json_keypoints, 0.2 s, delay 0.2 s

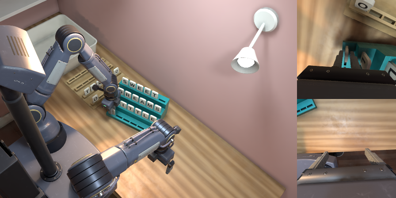R 261 -321 281, 0 0 -100, 0 -100 0, 110. L 409 94 56, 0 0 -100, 97 24 0, 21. Base. Camera -168 -573 1342, 48 36 -80, 66 -75 6
{"right": {"points": [260.9, -321.2, 401.3, 260.7, -256.1, 281.4, 260.7, -386.1, 281.2]}, "left": {"points": [409.3, 94.1, 176.4, 428.8, 99.0, 56.4, 389.2, 89.3, 56.5]}, "base": [0.0, 0.0, 0.000]}

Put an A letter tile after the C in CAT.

{"right": {"points": [260.8, -321.3, 401.3, 260.6, -256.2, 281.3, 260.6, -386.2, 281.2]}, "left": {"points": [409.0, 104.1, 212.8, 429.0, 107.8, 92.8, 389.0, 100.0, 92.8]}, "base": [-0.1, 0.0, 0.000]}
